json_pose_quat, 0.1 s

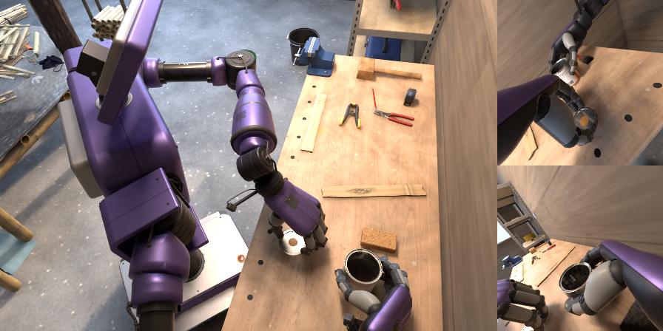R 508 -618 79, 18 85 -50, 98 -20 0, 96, tips 27 19 218, 37 140 219, 7 143 219, -22 142 213, -48 156 191. L 397 -418 27, 0 0 -100, -50 87 0, 74, tips 26 -30 218, 37 -127 219, 7 -132 220, -22 -123 213, -48 -123 191. Camera 98 -839 1086, 23 58 -78, 89 -46 -8
{"right": {"position": [0.508, -0.618, 0.079], "rotation": [0.316, -0.671, -0.547, -0.389], "gripper": 0.096, "thumb": [0.027, 0.019, 0.218], "index": [0.037, 0.140, 0.219], "middle": [0.007, 0.143, 0.219], "ring": [-0.022, 0.142, 0.213], "little": [-0.048, 0.156, 0.191]}, "left": {"position": [0.397, -0.418, 0.027], "rotation": [0.001, 0.260, -0.966, 0.001], "gripper": 0.074, "thumb": [0.026, -0.030, 0.218], "index": [0.037, -0.127, 0.219], "middle": [0.007, -0.132, 0.220], "ring": [-0.022, -0.123, 0.213], "little": [-0.048, -0.123, 0.191]}}

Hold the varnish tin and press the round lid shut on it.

{"right": {"position": [0.508, -0.619, 0.079], "rotation": [0.317, -0.670, -0.546, -0.389], "gripper": 0.082, "thumb": [0.027, 0.048, 0.215], "index": [0.037, 0.123, 0.217], "middle": [0.007, 0.135, 0.218], "ring": [-0.022, 0.138, 0.213]}, "left": {"position": [0.397, -0.418, 0.024], "rotation": [0.001, 0.259, -0.966, -0.002], "gripper": 0.059, "thumb": [0.028, -0.062, 0.212], "index": [0.036, -0.110, 0.216], "middle": [0.007, -0.122, 0.218], "ring": [-0.022, -0.122, 0.213], "little": [-0.048, -0.126, 0.191]}}
